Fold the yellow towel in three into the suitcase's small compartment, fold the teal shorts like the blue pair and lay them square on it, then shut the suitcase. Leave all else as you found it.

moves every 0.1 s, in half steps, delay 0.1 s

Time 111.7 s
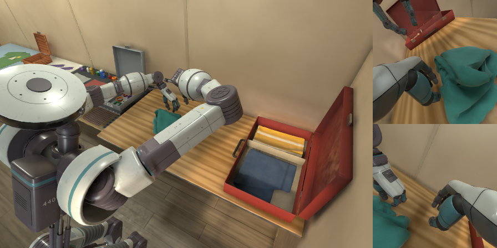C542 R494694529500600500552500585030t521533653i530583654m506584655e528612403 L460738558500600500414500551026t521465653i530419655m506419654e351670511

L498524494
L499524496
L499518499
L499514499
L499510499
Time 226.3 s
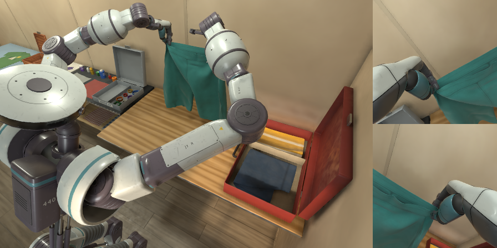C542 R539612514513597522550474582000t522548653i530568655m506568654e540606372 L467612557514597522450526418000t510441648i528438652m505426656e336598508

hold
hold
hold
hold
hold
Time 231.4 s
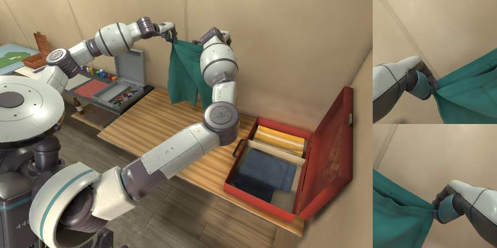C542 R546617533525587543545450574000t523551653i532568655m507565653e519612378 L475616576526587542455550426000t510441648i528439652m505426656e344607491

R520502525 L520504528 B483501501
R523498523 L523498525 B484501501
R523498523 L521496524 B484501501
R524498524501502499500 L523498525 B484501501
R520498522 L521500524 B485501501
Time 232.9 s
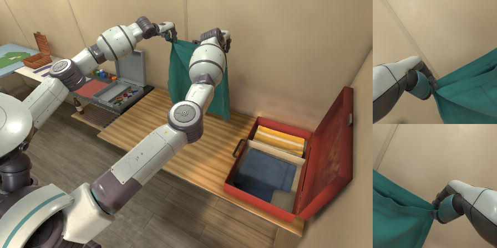C542 R545617533525587543545450574000t523551653i532568655m507565653e491614383 L474617576526587542455549426000t510441648i528439652m505426656e360611465

R508500503 L505500506 B496500500
R505500503 L504500504
hold
R499498501
hold
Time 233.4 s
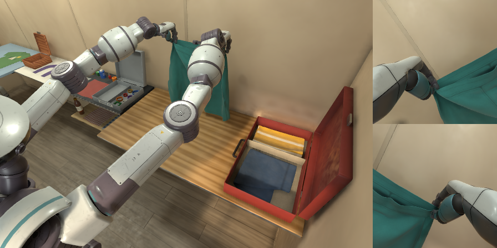C542 R546617533525587543545450574000t523551653i532568655m507565653e489614384 L475617576526587542455550426000t510441648i528439652m505426656e362611463

hold
hold
hold
L499498499
R500500500
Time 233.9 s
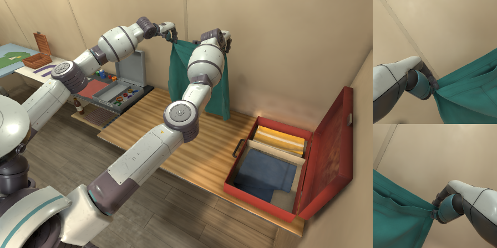C542 R546617533525587543545450574000t523551653i532568655m507565653e489614384 L475617576526587542455550426000t510441648i528439652m505426656e362611463

hold
hold
hold
hold
hold
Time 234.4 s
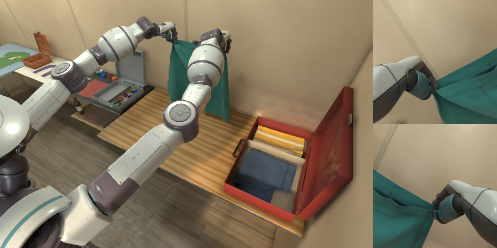C542 R546618533525587543545450574000t523551653i532568655m507565653e489614384 L475617576526587542455550426000t510441648i528439652m505426656e362611463

hold
hold
hold
hold
hold
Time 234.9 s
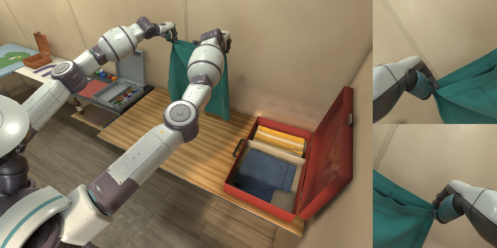C542 R546618534525587543545450574000t523551653i532568655m507565653e489614384 L475617576526587542455550426000t510441648i528439652m505426656e362611463

hold
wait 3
R491516484 L491516487
R482534471 L483536472
R481544463 L478544466
R480542462 L478542463
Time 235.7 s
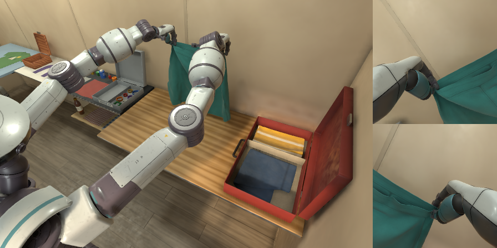C542 R543622530526587543545450574000t523551653i532568655m507565653e498618375 L473622572526587543455550426000t510441648i528439652m505426656e351613469

R473542455 L473542457500500500500
R469542447e546518432 L466542450e424506523
R466544444e542514433 L465538446500500500500e425506518
R466542444e536516436 L464538444e434512516
R468542443e533520438 L465540446e436512512
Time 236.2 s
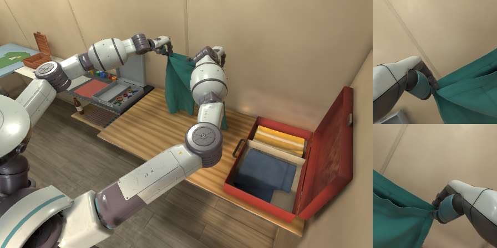C542 R535635515526586543545449574000t523551653i532568655m507565653e510623358 L464635558526586544456551426000t510441648i528439652m505426656e331616474

R468544446e529518442 L466544447e441512512
R468544446 L466542447e444512510
R468546446 L465544448e449514508
R469550447 L466548450
R473548452 L470546454
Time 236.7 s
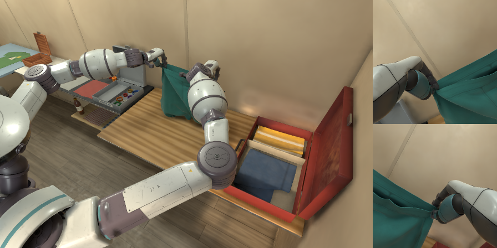C542 R527646502526586543545449574000t523551653i532568655m507565653e517629343 L456646545526586543455551426000t510441648i528439652m505426656e316621476

R474548456 L473548457
R474552456496500501500e512516462 L473550457497500503500e467518502
R473550455e511512461 L473550457e469512501
R473550455e511516461 L471546456e467512500
R473552455 L471550456
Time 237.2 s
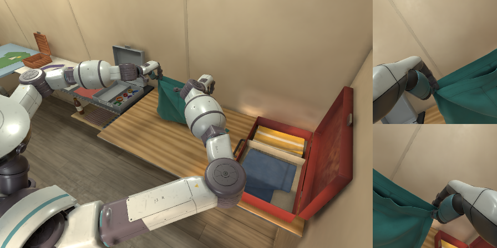C542 R519661489526587542545450574000t523551653i532568655m507565653e520635333 L448660531526587542455550426000t510441648i528439652m505426656e307626477

R473552455497500503500 L471552456
R474552456 L471550459
R474550456 L471550459497500503500e476520500
R473550455e506516465 L473550457e477516499
R474550453499500501500 L473548457e477518499
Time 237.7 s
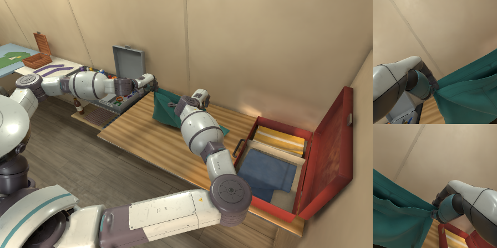C542 R512675477525587542545451575000t523551653i532568655m507565653e523641323 L441675520525588541454548425000t510441648i528439652m505426656e299633477

R473548455 L471548456e475520499
R473554455 L471552456e477524499
R474550456499500501500 L473548457499498501500e480522499
R474550456496500501500 L473550457e485522498
R474550456 L474550459497500503500e482524498
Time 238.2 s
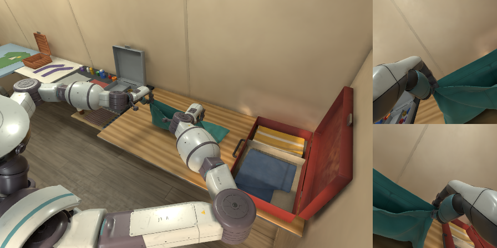C542 R505687466525588541546452575000t523551653i532568655m507565653e524646315 L434687508525588541454548425000t510441648i528439652m505426656e293639476

R474548456499500501500 L473546460e482520498
R474550456497500503500 L473550460e485524498
R476546458 L474546462499498501500e487522498
R476546458 L474546459e485522498
R476550458499500501500 L474548459497500503500e486524496
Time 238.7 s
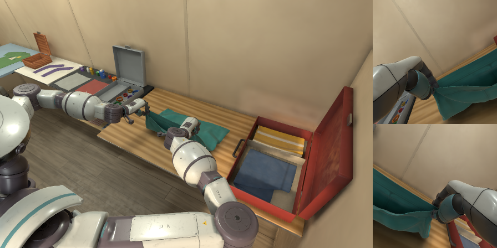C542 R498700454524589539546454576000t523551653i532568655m507565653e524651307 L427700497524589539454546424000t510441648i528439652m505426656e289645475

R476548458497500503500 L473548460e490526495
R474548456 L473548460e489524497
R476548458497500500500 L474548459499500501500e489524497
R476548458497500500500 L475546460497500503500e493526495
R476546458 L474548462497498503500e493526495
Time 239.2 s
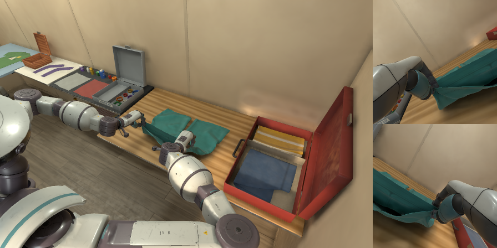C542 R491714442523590538546456577000t523551653i532568655m507565653e523656301 L420714484523590538453544424000t510441648i528439652m505426656e286652474

R476548458497500503500 L473548460e493526495
R474548459 L473546460e493526495
R476548458 L473548460499500501500e495528494
R474544456497500500500 L474544462e495526494
R476540458 L474540459499500501500e495526494
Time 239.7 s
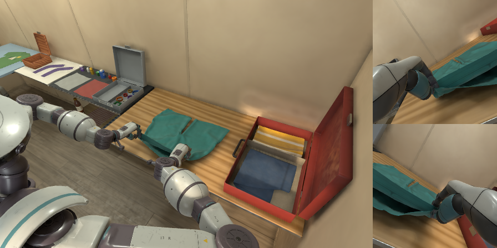C542 R484727430522590536547457578000t523551653i532568655m507565653e522660295 L413727473522590537453543423000t510441648i528439652m505426656e284659473

R476538458499500501500 L474538459497500503500e496526493
R476538458499500501500 L473538460e493526493
R474540456 L474538459e496526493
R476538458497500503500 L474538462499498501500e498526494
R487522474 L484522476
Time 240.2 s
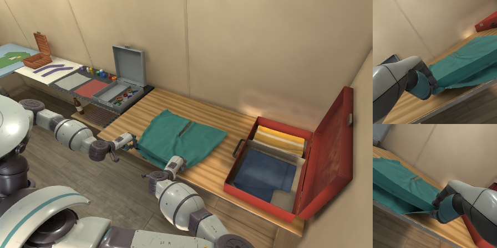C542 R477737419521591536547459578000t523551653i532568655m507565653e521664290 L406737462521591535453541422000t510441648i528439652m505426656e282667471

hold
hold
L500502503
hold
R500500500
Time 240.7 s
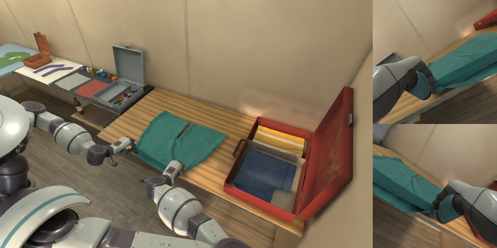C542 R476738418520591535547459578000t523551653i532568655m507565653e521664290 L405738461521591535453541422000t510441648i528439652m505426656e282667471

hold
hold
R499508493504500496500 L496508496506500498500
R495516488507500493500 L494516490509500495500
R492520485510500494500 L491520487510500494500
R492518485510500494500 L492516488510500494500
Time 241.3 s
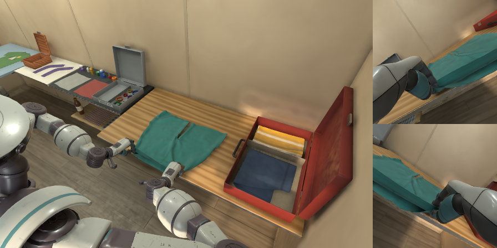C542 R475740416523589540546454576000t523551653i532568655m507565653e520667289 L404740459524589539454546424000t510441648i528439652m505426656e281671470

R494520484510500494500 L492518488510498494500
R494516487510500494500 L492518488510498494500e506522495
R496512493506500495500t501525489i497481492m500495497 L495512494507500496500
Rt499507497i498495497m500502500
R501502499t498494500i499504499m499508501
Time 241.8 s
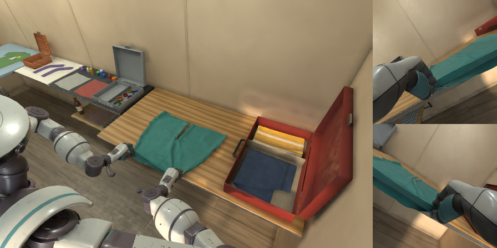C542 R474743414527585545543447573000t523551653i530568655m506565653e519671288 L403743457528585545456553428000t510441648i528439652m505426656e282675469

Rt499492500i500505499m500508501 L499502501
Rt499491501i499504500m500507502
Rt500495500m500502500
Rt500499500
Rt500499500i500501500m500501500
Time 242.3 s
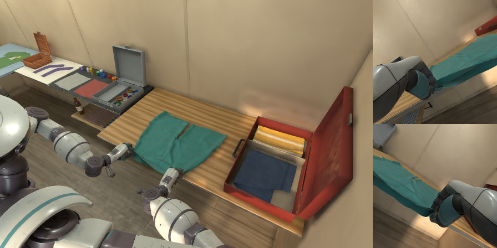C542 R474744414527585545543447573012t521542653i529574655m506574654e519670287 L403743457528585545456553428000t510441648i528439652m505426656e282675468

Rt500496500i501504500m500505500
hold
Ri500503500
hold
Rt500496500i500504500m500504500
Rt500495500i500505500m500505500
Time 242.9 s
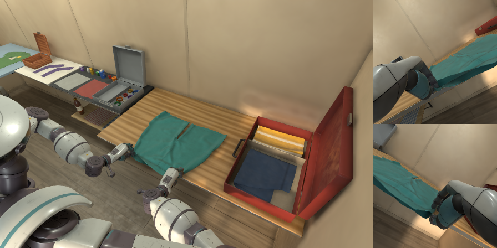C542 R474744414527585545543447573020t521538653i530578655m506579654e519670288 L403743457528585545456553428000t510441648i528439652m505426656e282675469

hold
hold
hold
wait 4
R499486490499500501500t501499500i500502500m500501500
R497470481497500503500t501498500
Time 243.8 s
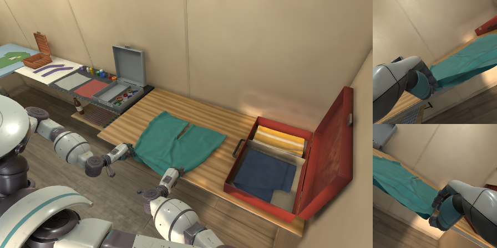C542 R474743414527585545544447573030t521533653i530583655m506584654e519670286 L403743457528585545456553428000t510441648i528439652m505426656e282675468

R496464477497500503500i500502500m500502500
R497464479497500503500t500498500
R502462493494496502500t500498500i500502500m500502500
R508458509493494504500t500498500
R510456515494492505500t500498500i500502500m500502500e503462492
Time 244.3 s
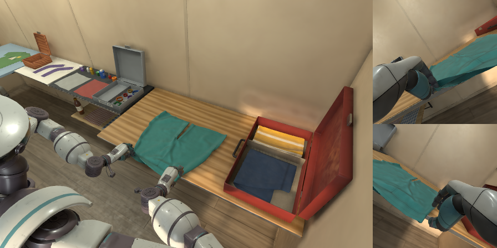C542 R474732410524588541543452576036t521530653i530586655m506586654e520663280 L403743457528585545456553428000t510441648i528439652m505426656e282675468

R510456515494492505500t500498500i500502500
R510454515493492504500
R512458516493492504500t500498500m500501500
R517468525494492502500
R521476532494492502500i500501500m500502500
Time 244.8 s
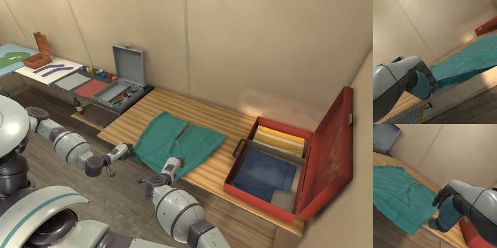C542 R477721415518591537539459582040t521528653i530588655m506588654e520655278 L403743457528585545456553428000t510441648i528439652m505426656e282675469

R520480538493490504500
R522480540493490504500t500499500i500502500
R522480537494490502500i500501500
R522480537494490502500t500498500i500501500m500501500
R522480537494490502500e506480522
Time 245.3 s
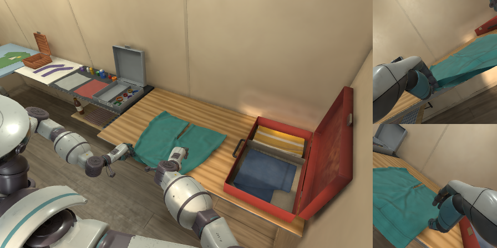C542 R482716424513594533532465588042t521527653i530590655m506590654e522652283 L403743457528585545456553428000t510441648i528439652m505426656e282675469

R522480537494490502500i500501500m500501500
R523480538493490504500
R520482538493490504500t500498500i500501500m500501500
R520480538494490502500i500501500
R522482537494490502500i500502500m500502500
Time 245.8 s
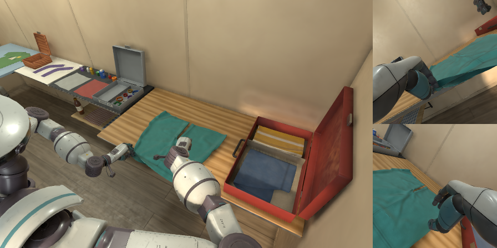C542 R488711434507596527524472593046t521525653i530591655m506591654e523647290 L403743457528585545456553428000t510441648i528439652m505426656e282675469

R523484541493490501500
R523490544493488501500t501499500e505480541
R524492545493488501500
R524490545493488501500t500498500i500501500m500501500
R523490544493488501500
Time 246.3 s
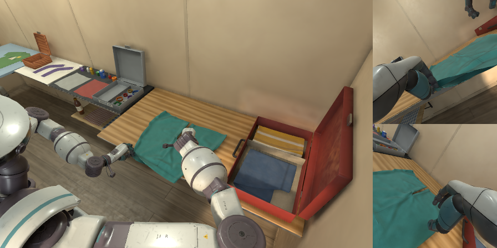C542 R494708445504598521514479597049t522523653i530593655m506593654e524642301 L403743457528585545456553428000t510441648i528439652m505426656e282676469

R523492544493488501500t500498500i500502500m500502500
R524492545493488501500e500480545
R524492545493488501500e499480549
R524492545494488500500t500499500e497484548
R523492544494486500500t500498500i500501500m500501500
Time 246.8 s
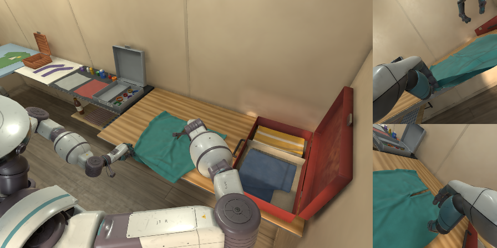C542 R500706459500599513501487599053t521521653i530595655m506595654e524638314 L403743457528585545456553428000t510441648i528439652m505426656e282676469

R523492544492486500500
R522492542493488501500
R514494528
R505498509
hold
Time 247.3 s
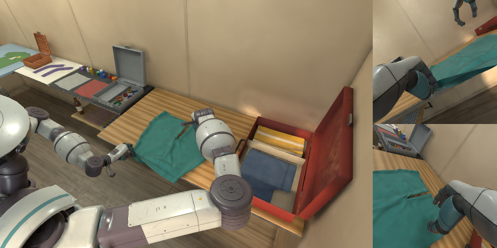C542 R504704467499600509493491599055t521520653i530596655m506596654e522637324 L403744457528585545456553428000t510441648i528439652m505426656e282676469

hold
hold
hold
L503500500 B500500501
L504500499 B500499503
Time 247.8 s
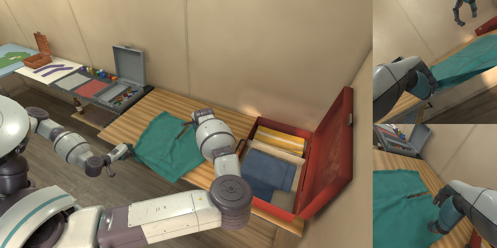C542 R504704467499600509493491599055t521520653i530596655m506596654e522637324 L403743457528585545456553428000t510441648i528439652m505426656e282676469

L506500498500502500500 B501498505
L507500496500504500500 B501497507
L510500496500504500500 B501496509
L512500495500504500500 B501495511
L515500492500504500500 B501494513
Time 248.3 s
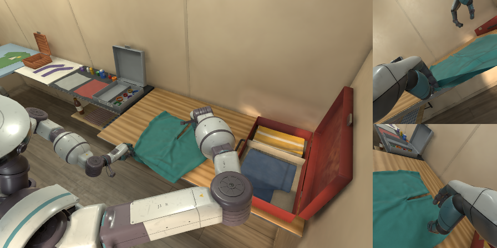C542 R501704471499600509490491599055t521520653i530596655m506596654e524637328 L403743457527585545456553428000t510441648i528439652m505426656e280676466

L517500493500506500500e515496505 B501493515
L520500493500508500500 B501493516
L520500493500508500500 B501493517
L520500493500508500500 B502492519
L522498491500508500500 B502491521
